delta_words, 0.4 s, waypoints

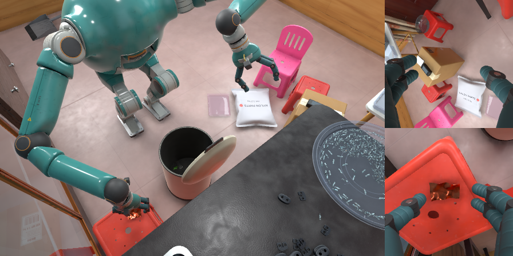R -222 909 220, 1 100 1, 98 -1 18, 63, tips 0 -41 146, 12 39 147, -12 39 147. L 233 588 573, 56 79 -25, -82 57 -3, 88, tips 0 53 146, 12 -52 147, -12 -52 147. Camera 1242, 0 84 54, 100 0 0

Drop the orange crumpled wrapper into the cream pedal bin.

R left 4 down 4 near 8 tipaway 0 close 1t500502500i500498500m500498500 L right 0 open 1t500500500i500500500m500500500
